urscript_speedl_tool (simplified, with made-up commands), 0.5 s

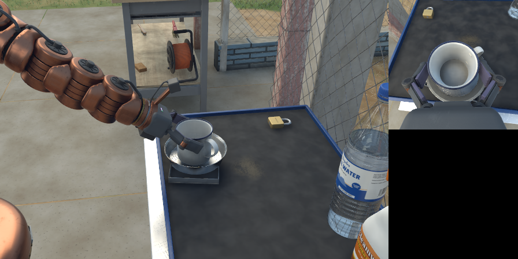R 1 541 778, 80 57 21, 25 0 -97, 96. Camera 1578, 0 56 83, 100 0 0

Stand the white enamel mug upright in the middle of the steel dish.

speedl(in_tool([0.023, 0.002, -0.151, 0.00, 0.00, 0.00]), a=5)
rq_move(0)
